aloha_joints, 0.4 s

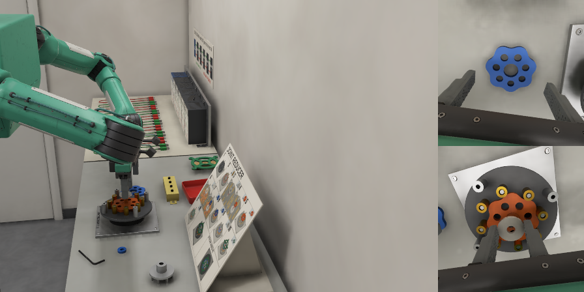R joints 71 10 -108 103 66 -75 97, 403 55 106, -1 0 -100, 5 -100 0, 38. L joints 50 55 -91 117 -127 71 62, 404 254 61, -1 0 -100, -10 -99 0, 104. Torso joints 817. Base. Camera 609 -1414 843, 6 93 -37, 100 -6 1
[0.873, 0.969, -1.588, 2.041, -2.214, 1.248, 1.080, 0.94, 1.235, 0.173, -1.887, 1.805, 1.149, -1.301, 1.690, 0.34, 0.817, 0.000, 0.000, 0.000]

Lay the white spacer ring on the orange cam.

[0.873, 0.969, -1.588, 2.041, -2.214, 1.248, 1.080, 0.94, 1.219, 0.170, -1.895, 1.788, 1.134, -1.290, 1.684, 0.25, 0.817, 0.000, 0.000, 0.000]
